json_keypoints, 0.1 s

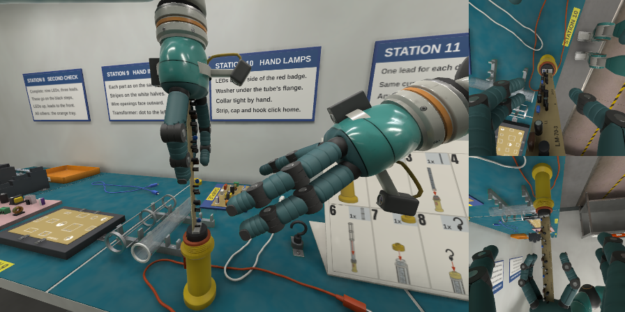R 397 -37 208, 26 83 -50, -95 30 1, 126, tips 0 -75 145, 12 74 147, -12 74 147. L 431 58 229, 1 -1 -100, -100 2 -1, 58, tips 0 38 146, 12 -37 147, -12 -36 147. Base. Camera 199 -1 284, 98 -1 -20, -1 -100 0
{"right": {"points": [366.4, -136.7, 267.6, 466.9, -59.2, 207.3, 327.5, -15.5, 208.1], "thumb": [0.0, -74.8, 145.5], "index": [11.5, 74.1, 146.8], "middle": [-11.5, 74.2, 146.6]}, "left": {"points": [429.2, 59.0, 348.5, 391.6, 58.4, 228.1, 469.5, 56.7, 229.0], "thumb": [0.0, 38.5, 145.7], "index": [11.5, -36.7, 146.6], "middle": [-11.5, -36.5, 146.5]}, "base": [0.0, 0.0, 0.000]}

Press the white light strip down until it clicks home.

{"right": {"points": [368.1, -136.6, 269.0, 468.7, -59.2, 208.9, 329.3, -15.5, 209.4], "thumb": [0.0, -75.5, 145.4], "index": [11.5, 73.7, 146.9], "middle": [-11.5, 74.1, 146.7]}, "left": {"points": [430.2, 59.7, 343.5, 391.2, 60.6, 223.5, 469.5, 58.9, 223.6], "thumb": [0.0, 37.9, 145.7], "index": [11.5, -37.2, 146.6], "middle": [-11.5, -37.0, 146.6]}, "base": [0.1, 0.1, 0.000]}
